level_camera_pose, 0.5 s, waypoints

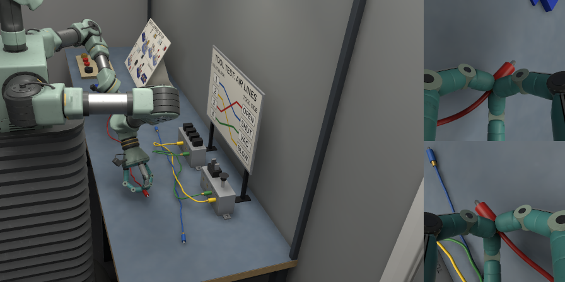R -145 920 1168, 37 76 -53, -42 65 64, 3, tips 0 -7 129, 11 4 132, -10 2 133. L -358 919 1744, -7 76 64, -10 -65 76, 3, tips 0 7 128, 11 -3 132, -10 -3 132. Base. Camera 974, 5 52 86, 100 -9 0
R464730542537576447458565564003t500500500i500500500m500500500 L411730686493576564490435576003t500500500i500500500m500500500 B500500500

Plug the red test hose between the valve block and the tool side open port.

R473720547557575466437566540000t500502499i489496492m513496491 L432720659521575563522434572000t500496498i485506487m516506487
